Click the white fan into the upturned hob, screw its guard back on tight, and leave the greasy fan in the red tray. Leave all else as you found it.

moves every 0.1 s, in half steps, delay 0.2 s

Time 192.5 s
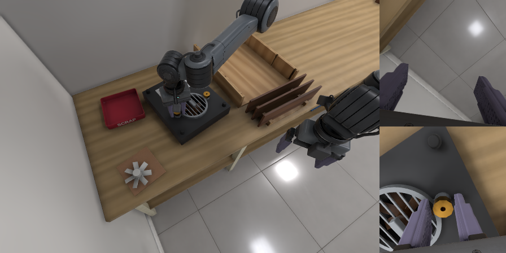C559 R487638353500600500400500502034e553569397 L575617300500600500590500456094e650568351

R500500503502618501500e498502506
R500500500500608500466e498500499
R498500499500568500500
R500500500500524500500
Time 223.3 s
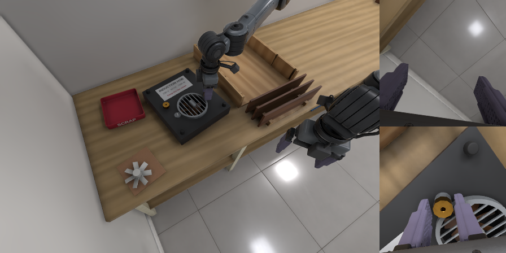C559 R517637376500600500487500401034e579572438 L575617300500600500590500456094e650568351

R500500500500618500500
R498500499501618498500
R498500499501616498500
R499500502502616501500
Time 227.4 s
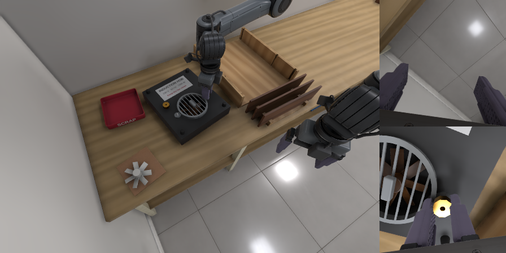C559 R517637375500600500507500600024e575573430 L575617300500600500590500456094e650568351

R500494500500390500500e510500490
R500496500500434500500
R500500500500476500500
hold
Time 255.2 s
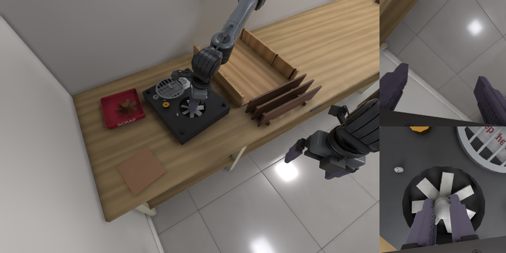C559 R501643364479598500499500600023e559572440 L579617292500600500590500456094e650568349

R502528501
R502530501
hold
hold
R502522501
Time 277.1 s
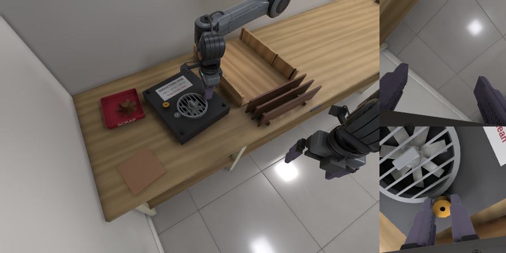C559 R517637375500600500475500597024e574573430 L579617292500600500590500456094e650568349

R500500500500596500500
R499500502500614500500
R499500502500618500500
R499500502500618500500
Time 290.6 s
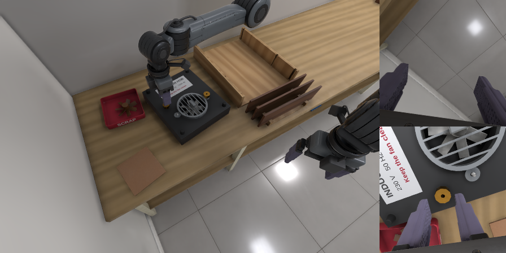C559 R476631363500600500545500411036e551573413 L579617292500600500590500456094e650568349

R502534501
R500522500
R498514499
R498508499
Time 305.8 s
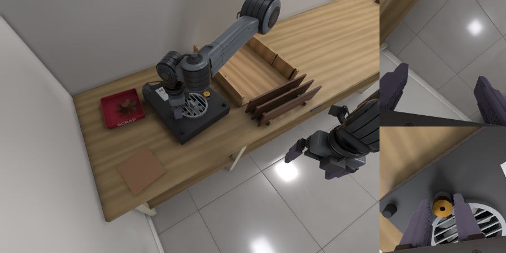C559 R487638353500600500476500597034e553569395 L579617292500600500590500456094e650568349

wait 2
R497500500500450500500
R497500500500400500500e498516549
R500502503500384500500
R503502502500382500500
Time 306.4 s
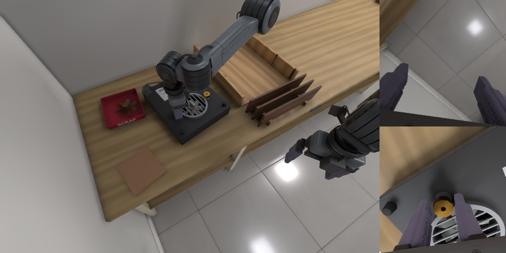C559 R487638353500600500451500587034e552570400 L579617292500600500590500456094e650568349

R501500498498382499500
R501498498498382499500
R500498500497384500500
R500500500499384502500
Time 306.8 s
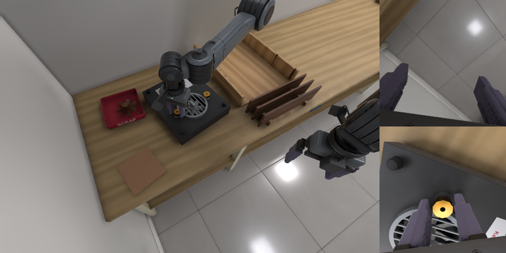C559 R487638353501600501401500516034e553572408 L579617292500600500590500456094e650568349

R500500500500384500500
R499500502500382500500
R500500500498382499500
R501502498498384499500
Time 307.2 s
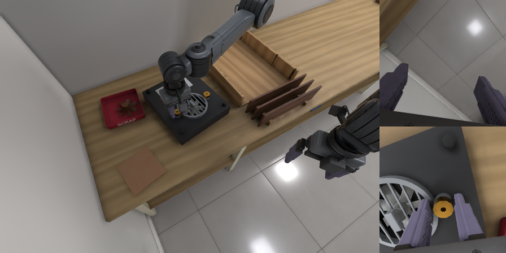C559 R487638353500600501426500433034e554573412 L579617292500600500590500456094e650568349

R501500498500382500500
R500500500500382500500
R499500502500384500500
R500500500500384500500
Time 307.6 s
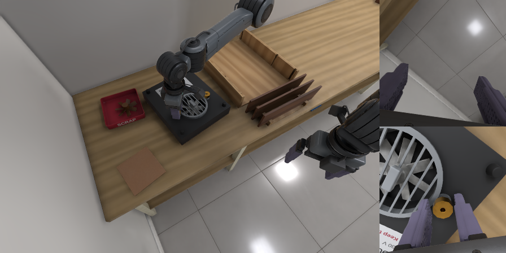C559 R487638353500600500517500401034e554573414 L579617292500600500590500456094e650568349

R500500500500382500500
R498500499501382498500
R500500500501384498500
R501498498498384499500e469494494
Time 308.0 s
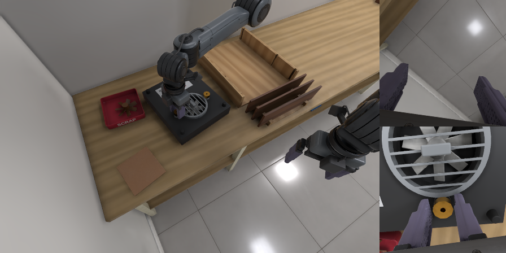C559 R487638353500600500588501452034e551573414 L579617292500600500590500456094e650568349

R500500500498382499500
R497500500500382500500
R498500499500382500500
R502500501501384498500e462488501
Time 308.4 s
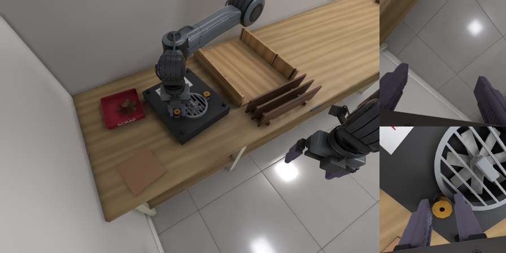C559 R487638353500600500592501539034e543571414 L579617292500600500590500456094e650568349

R502500501501384498500e476492499
R501500498500384500500e491498498
R500500500500384500500e501502498
R500500500500390500466e500500500
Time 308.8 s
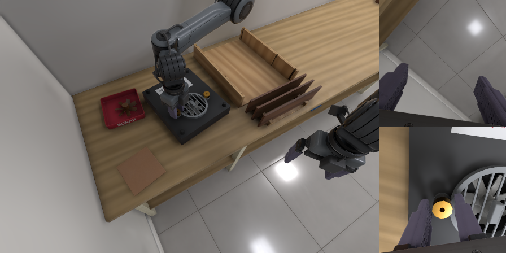C559 R487638353500600500538500592034e537569414 L579617292500600500590500456094e650568349

R500500500500430500500
hold
hold
hold
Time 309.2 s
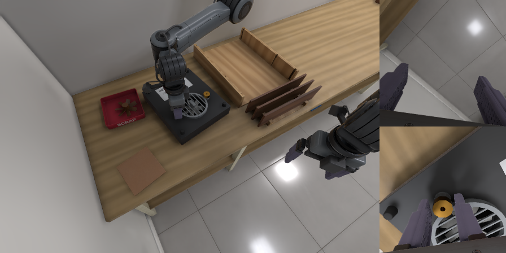C559 R487638353500600500475500597034e536569414 L579617292500600500590500456094e650568349

hold
R502500501500508500500
R500500500500550500500
R500502500500594500500
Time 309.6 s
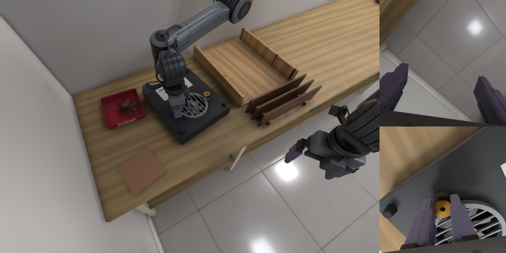C559 R487638353500600500476500597024e537569414 L579617292500600500590500456094e650568349

R500502500500614500500
R500502500500618500500
R500502500500620500500
R500502500500620500500
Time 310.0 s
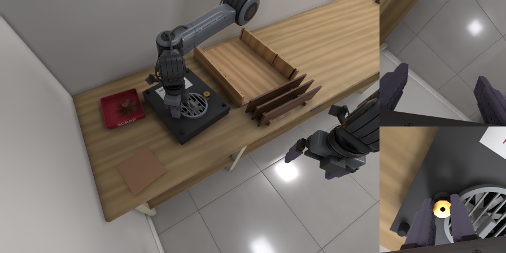C559 R487638353500600500543500590024e545572413 L579617292500600500590500456094e650568349

R500502500500620500500
R500502500500620500500
R500504500500620500500
R500504500500618500500
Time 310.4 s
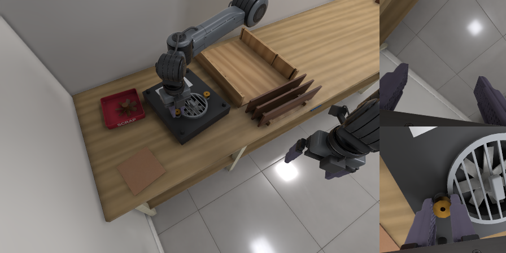C559 R487638353500600500599500511024e551573414 L579617292500600500590500456094e650568349

R500504500500618500500
R500504500500620500500
R500504500500620500500
R500504500500620500500
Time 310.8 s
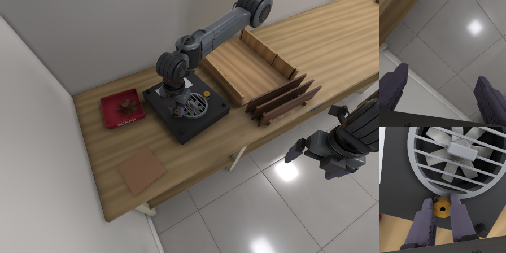C559 R487638353500600500571500429024e554573413 L579617292500600500590500456094e650568349

R500504500500620500500
R500506500500618500500
R500506500500618500500
R500506500500620500500
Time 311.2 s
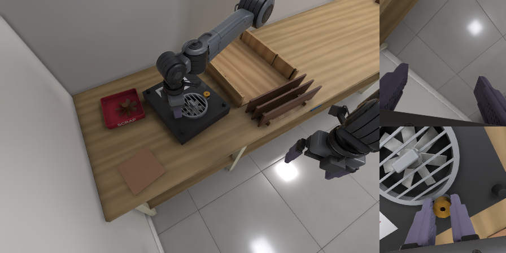C559 R487638353500600500489500401024e555573411 L579617292500600500590500456094e650568349

R500506500500620500500
R500506500500618500500
R500506500500618500500
R500506500500620500500
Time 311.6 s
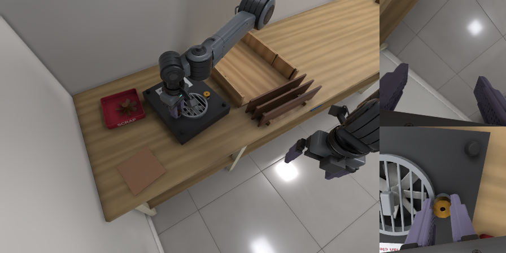C559 R487638353500600500416500446024e554572406 L579617292500600500590500456094e650568349

R500506500500620500500
R500508500500620500500
R500508500500620500500e507486455
R502508501500616500500e506494479
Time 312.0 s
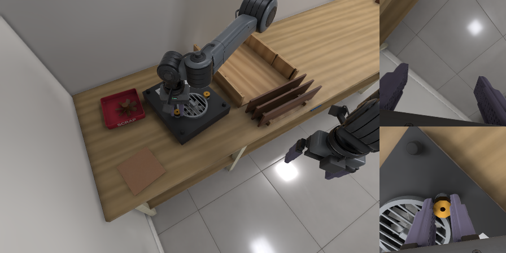C559 R487638353500600500402500522024e553569396 L579617292500600500590500456094e650568349

R502508501500602500500e503496490
R502508501500584500500e504498495
R502508501500566500500e503500500
R502508501500550500500e504498495
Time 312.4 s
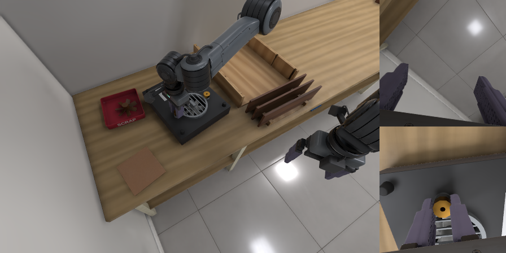C559 R487638353500600500454500589024e554569394 L579617292500600500590500456094e650568349

R502508501500528500500
hold
hold
R500504500
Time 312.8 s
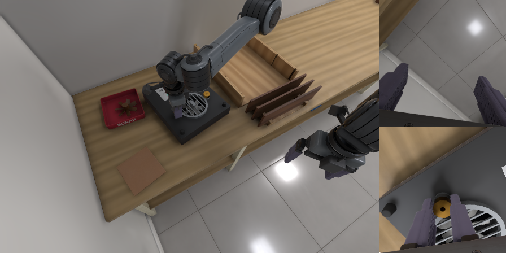C559 R487638353500600500474500596024e554568394 L579617292500600500590500456094e650568349

R500502500500504500512e500502507
R500500500
hold
hold
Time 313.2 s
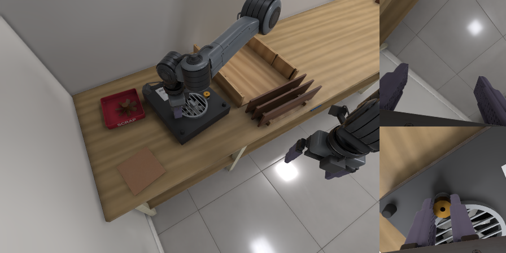C559 R487638353500600500474500597024e553569395 L579617292500600500590500456094e650568349

hold
R500500500
hold
hold
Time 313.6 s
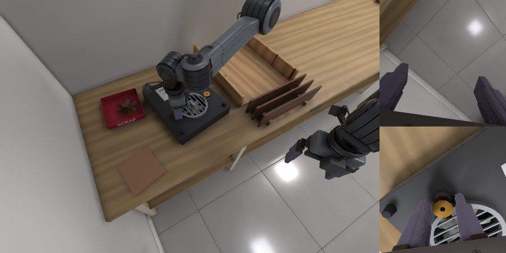C559 R487638353500600500475500597036e553569395 L579617292500600500590500456094e650568349

R497488500500494500500
R497474500500484500534e474508538
R494456508500472500500e457512573
R497448520500460500500e454512593
R493452545501452498500e470510595
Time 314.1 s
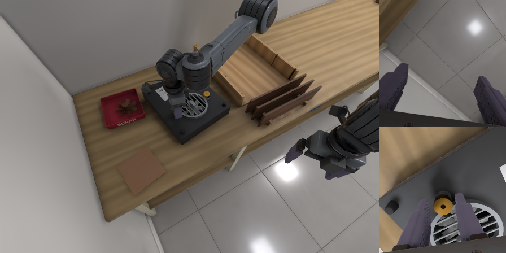C559 R487634353500600500467500595036e548570403 L579617292500600500590500456094e650568349

R488462569500446497500e490506586
R482470579498446499500
R481474574500452500500
R488482556500464500500
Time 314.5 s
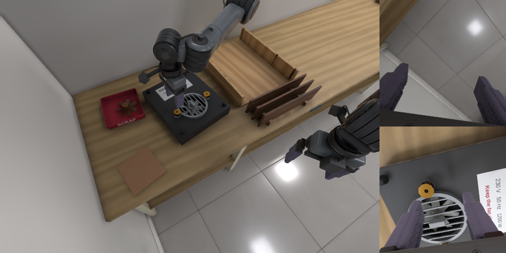C559 R484623367500600500431500573070e545572422 L579617292500600500590500456094e650568349

R492488534500478500500
R497496513
R498498503500498500500
hold
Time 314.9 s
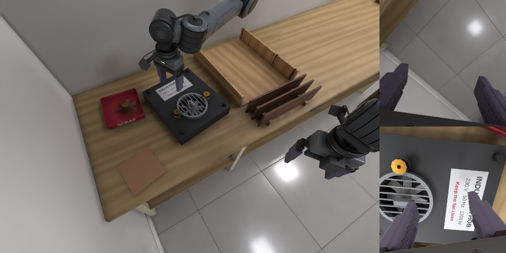C559 R482620375500600500419500559070e546572428 L579617292500600500590500456094e650568349

hold
hold
hold
hold
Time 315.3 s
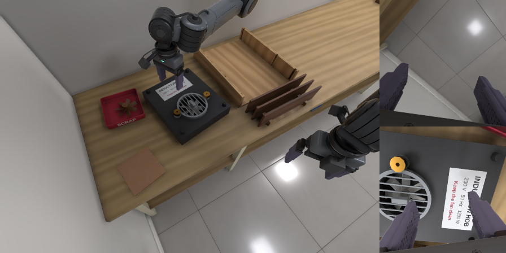C559 R482620375500600500419500559070e546572428 L579617292500600500590500456094e650568349

hold
hold
hold
hold
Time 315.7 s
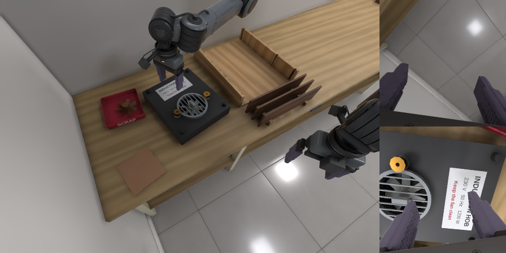C559 R482620375500600500419500559070e546572428 L579617292500600500590500456094e650568349

done
